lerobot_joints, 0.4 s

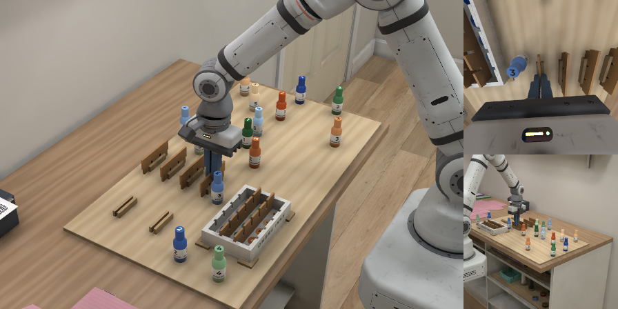R joints -18 27 110 0 43 -75, 531 153 46, 0 0 -100, 100 5 0, 3. Torso joints 405. Camera -103 1093 894, 43 -69 -58, -84 -55 3
{"j1.pos": -17.9, "j2.pos": 26.9, "j3.pos": 110.1, "j4.pos": 0.3, "j5.pos": 43.0, "j6.pos": -75.1, "grip.pos": 3, "t1.pos": 405.0}

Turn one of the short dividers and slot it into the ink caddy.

{"j1.pos": -17.9, "j2.pos": 23.2, "j3.pos": 108.6, "j4.pos": 0.7, "j5.pos": 48.3, "j6.pos": -67.2, "grip.pos": 0, "t1.pos": 405.0}
